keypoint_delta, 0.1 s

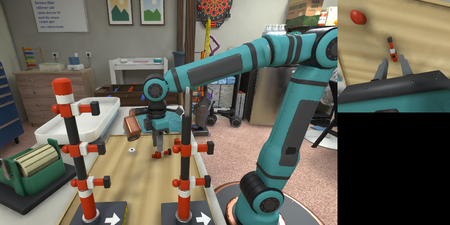R -44 354 588, 0 100 0, 41 0 -91, 32. Camera 417, 0 35 94, 100 1 0

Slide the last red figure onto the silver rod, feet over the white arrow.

R500512499
